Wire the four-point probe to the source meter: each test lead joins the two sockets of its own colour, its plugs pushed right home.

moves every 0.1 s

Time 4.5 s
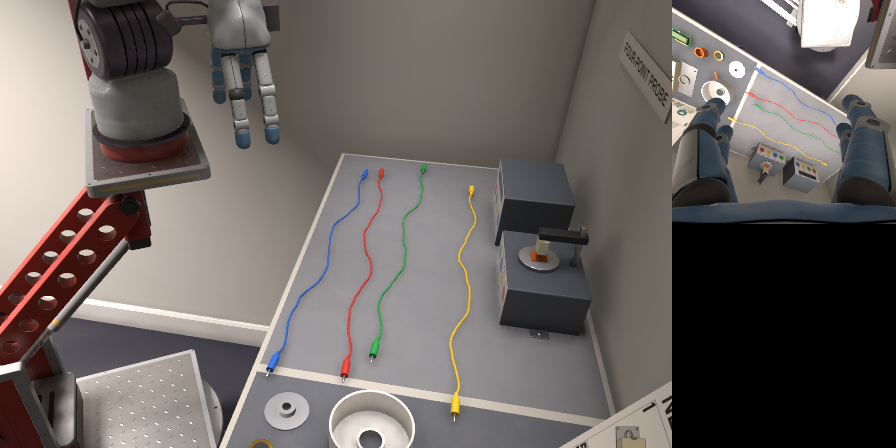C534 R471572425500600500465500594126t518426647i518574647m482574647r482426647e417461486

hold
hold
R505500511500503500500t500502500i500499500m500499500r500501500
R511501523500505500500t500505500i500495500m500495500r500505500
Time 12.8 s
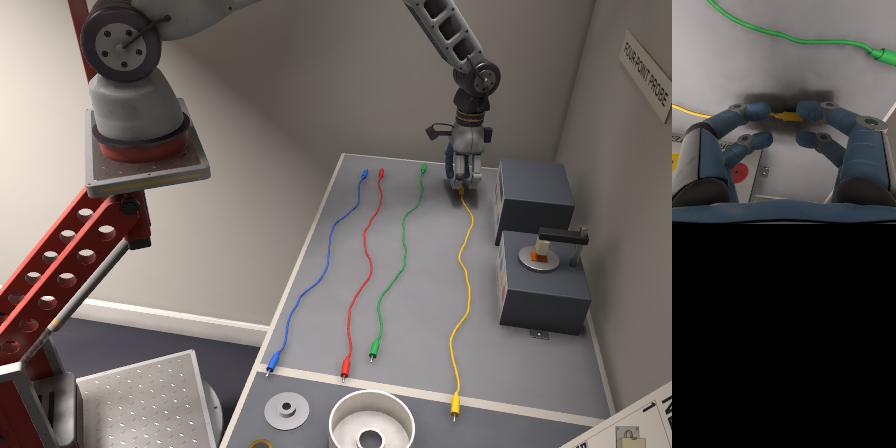C534 R573659530500600498494502600025t518479630i518521630m482521630r482479630e508529516

R501499499499481499500
R501499499498481500500
R500499499498481500500
R500499499499481500500
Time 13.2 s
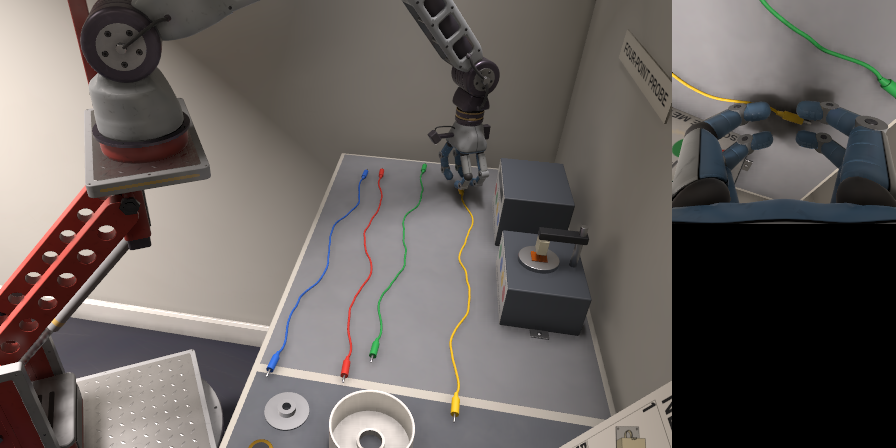C534 R573658529501600496466504594025t518479630i518521630m482521630r482479630e508528516

R501499499499481499500
R501499499499481499500
R500499499499481499500
R501499499499482499500
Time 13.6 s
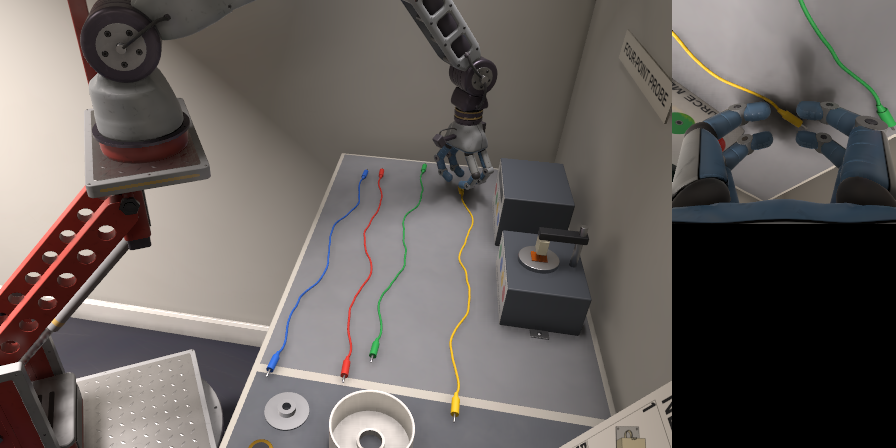C534 R573658529504600495442506581025t518479630i518521630m482521630r482479630e507527516

R501499499499482499500
R500499499499481499500
R500499498499481499500
R500499498499481500500
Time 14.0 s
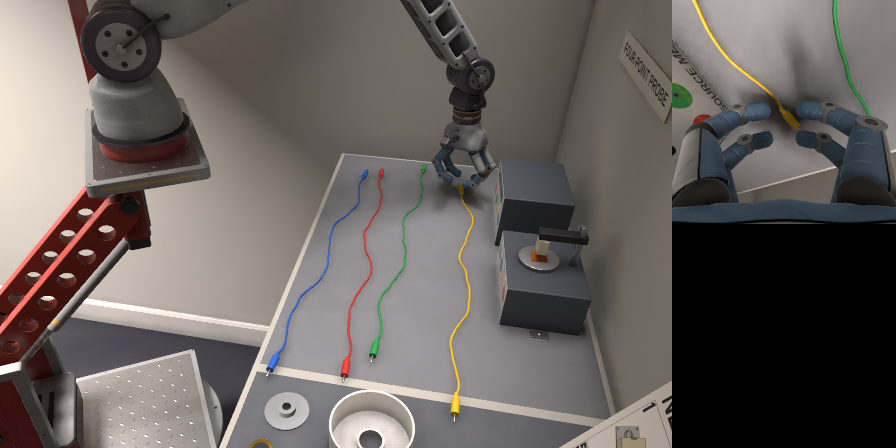C534 R573658529506600495424508564025t518479630i518521630m482521630r482479630e507526516

R501499498499481499500
R501499499499481499500
R500499499499481499500
R500499499500482499500
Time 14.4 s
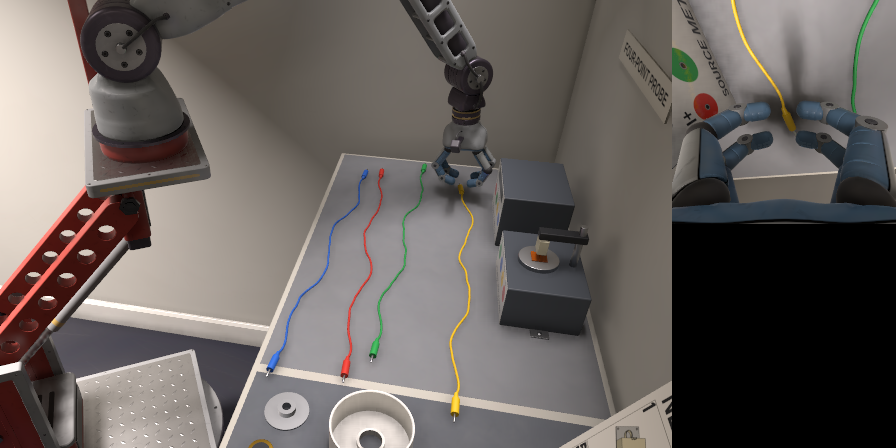C534 R574657528509600496409509540025t518479630i518521630m482521630r482479630e506525516

R501499499500482499500
R501499498500483499500
R500500499500485499500
R500499499500488499500
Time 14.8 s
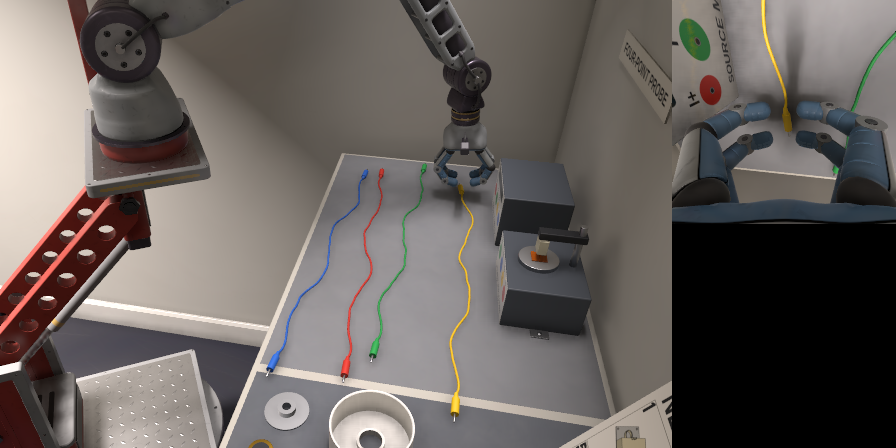C534 R574657528511599498402511514025t518479630i518521630m482521630r482479630e506524515

R500500499500491499500
R500500499500494499500
R500500500500496500500
hold
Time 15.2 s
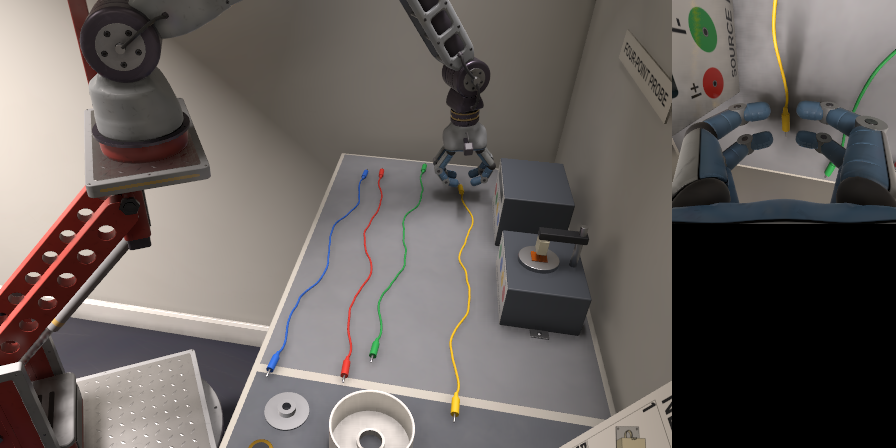C534 R574657527512599499401512506025t518479630i518521630m482521630r482479630e506523514

R500500500500499500500
hold
hold
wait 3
R501508501500500504500
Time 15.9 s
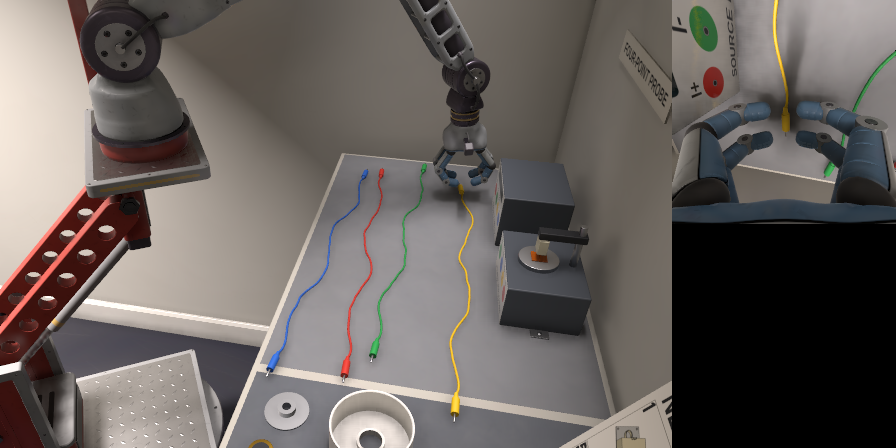C534 R574657527512599499401512505025t518479630i518521630m482521630r482479630e506523514

R502517501501499507500
R502521501501499506500
R501518501500500503500
R500515501
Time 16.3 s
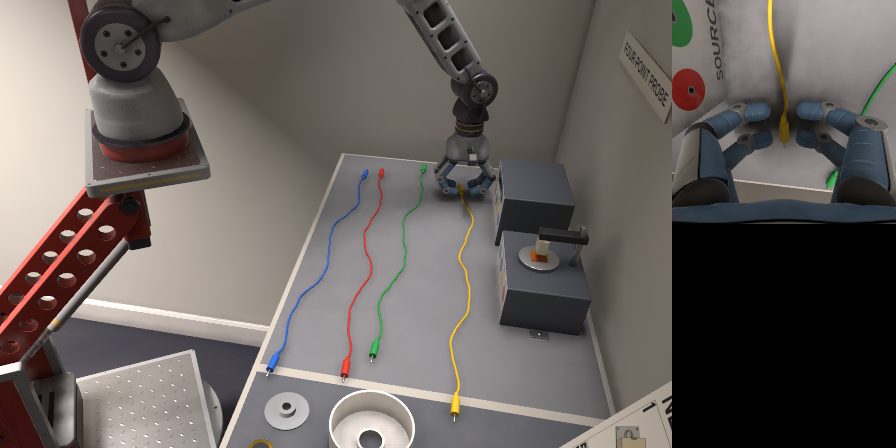C534 R574664528504600500400504505025t518479630i518521630m482521630r482479630e509532514

R500511500
R500506500
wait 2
R500502500
hold
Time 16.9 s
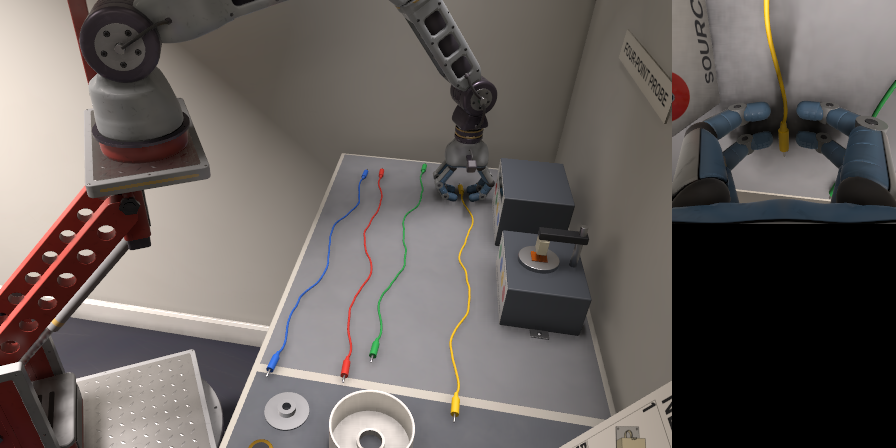C534 R574667528504600500400504505025t518479630i518520630m482520630r482479630e510534515

Rm500500501
R501502500i500500501
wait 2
Rt500502500i500499501m500499501r500502500
Rt500505500i500496501m500496501r500505500
hold
Rt500504500i500495500m500496500r500505500
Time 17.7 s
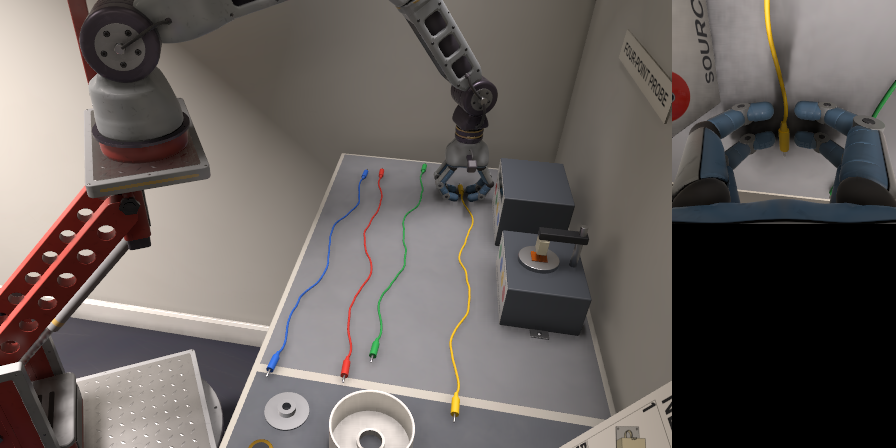C534 R575667528504600500400504505018t518484630i518518630m482518630r482483630e510534515

Rt500503500i500495500m500495500r500505500
Rr500505500
Rt500503500i500496501m500496501r500505500
Rt500503500i500496501m500496501r500505500
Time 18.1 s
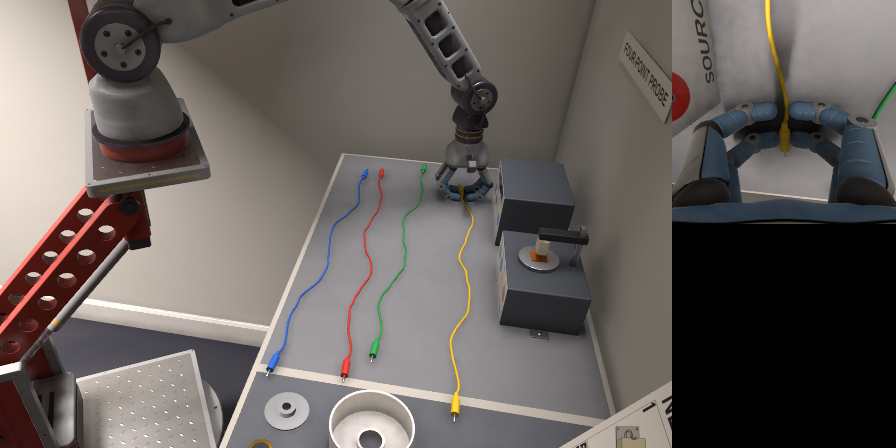C534 R575667528504600500400504505011t518486630i518513630m482514630r482488630e510534515

Rt500504500i500496501m500501501r500499500
Rt500504500i500495500
Rt500504500i500495500
Rt500504500i500495501
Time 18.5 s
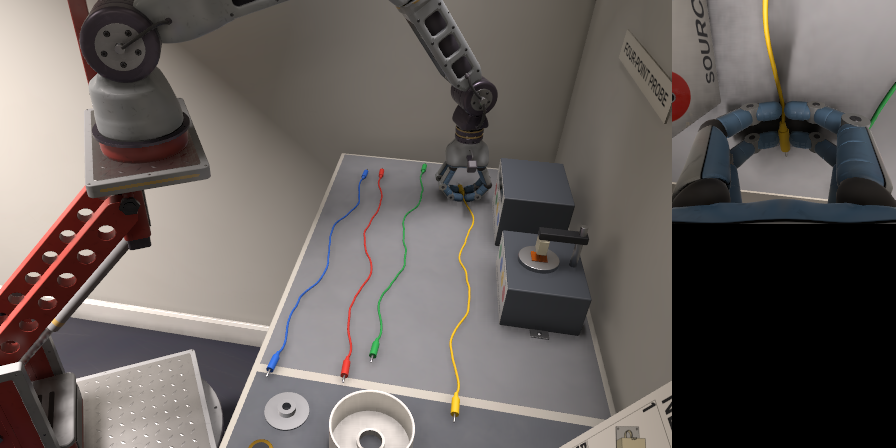C534 R575667528504600500400504505001t518491631i518508630m482513630r482487631e510534515

Rt500504500
Rt500504500i500495500
Rt500504497i500494496m500494497r500507497
Rt500511491i500482487m500482489r500518489
